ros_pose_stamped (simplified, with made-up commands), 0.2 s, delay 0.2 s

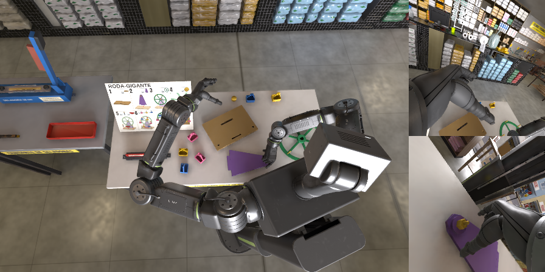R 244 -137 50, 8 24 -97, -95 32 0, 56, tips 13 -7 104, 13 86 105, 5 36 63, -8 34 55, -18 33 50. L 479 79 505, -17 -87 -47, -98 19 0, 81, tips 13 10 103, 18 -89 104, 3 -89 105, -11 -90 102, -24 -88 86. Base. Camera 78 299 1228, 33 -14 -93, -38 -93 1
right_pose: {position: {x: 0.2436, y: -0.1374, z: 0.0504}, orientation: {x: -0.578, y: 0.806, z: 0.076, w: 0.104}}
right_gripper: {position: 0.0557}
right_thumb: {thumb_x: 0.0125, thumb_y: -0.0070, thumb_z: 0.1043}
right_index: {index_x: 0.0128, index_y: 0.0861, index_z: 0.1048}
right_middle: {middle_x: 0.0052, middle_y: 0.0365, middle_z: 0.0626}
right_ring: {ring_x: -0.0080, ring_y: 0.0339, ring_z: 0.0553}
right_little: {little_x: -0.0176, little_y: 0.0331, little_z: 0.0499}
left_pose: {position: {x: 0.4793, y: 0.0788, z: 0.5049}, orientation: {x: 0.544, y: -0.661, z: 0.328, w: 0.399}}
left_gripper: {position: 0.0806}
left_thumb: {thumb_x: 0.0126, thumb_y: 0.0103, thumb_z: 0.1033}
left_index: {index_x: 0.0178, index_y: -0.0890, index_z: 0.1043}
left_middle: {middle_x: 0.0033, middle_y: -0.0895, middle_z: 0.1053}
left_ring: {ring_x: -0.0106, ring_y: -0.0901, ring_z: 0.1021}
left_little: {little_x: -0.0236, little_y: -0.0879, little_z: 0.0857}
base: {forward: 0.0000, left: 0.0000, turn_left: 0.000}

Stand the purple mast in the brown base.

right_pose: {position: {x: 0.2460, y: -0.1275, z: 0.0104}, orientation: {x: -0.579, y: 0.805, z: 0.073, w: 0.104}}
right_thumb: {thumb_x: 0.0124, thumb_y: -0.0075, thumb_z: 0.1039}
right_index: {index_x: 0.0128, index_y: 0.0858, index_z: 0.1050}
right_middle: {middle_x: 0.0052, middle_y: 0.0363, middle_z: 0.0633}
right_little: {little_x: -0.0174, little_y: 0.0332, little_z: 0.0500}
left_pose: {position: {x: 0.4796, y: 0.0791, z: 0.5048}, orientation: {x: 0.544, y: -0.661, z: 0.328, w: 0.399}}
base: {forward: 0.0001, left: 0.0001, turn_left: 0.000}
